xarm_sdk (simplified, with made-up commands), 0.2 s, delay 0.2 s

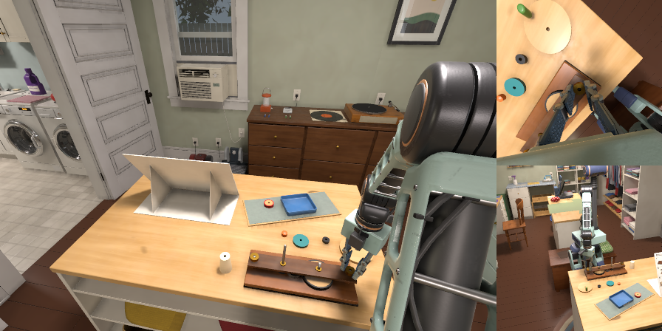R 412 -186 82, 0 0 -100, -78 -63 0, 25. Base. Camera 10 131 683, 85 -4 -52, -4 -100 0
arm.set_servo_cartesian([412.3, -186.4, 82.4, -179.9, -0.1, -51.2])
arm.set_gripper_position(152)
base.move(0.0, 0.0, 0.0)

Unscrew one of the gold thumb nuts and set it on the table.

arm.set_servo_cartesian([411.4, -184.4, 82.5, -179.5, 0.3, 1.2])
arm.set_gripper_position(86)
base.move(0.0, 0.1, 0.0)
